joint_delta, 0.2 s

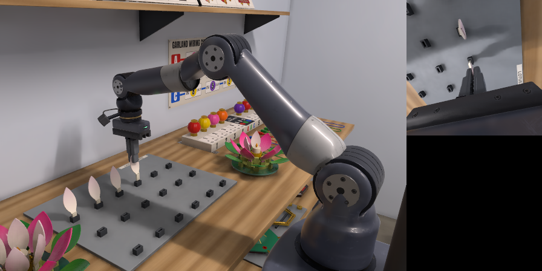R joints 2 60 44 0 79 -93, 668 -14 97, -6 1 -100, 100 3 -6, 3. Torso joints 470. Base. Camera -26 664 525, 51 -79 -34, -83 -56 4

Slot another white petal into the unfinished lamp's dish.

R508479499500523493497 B500500500
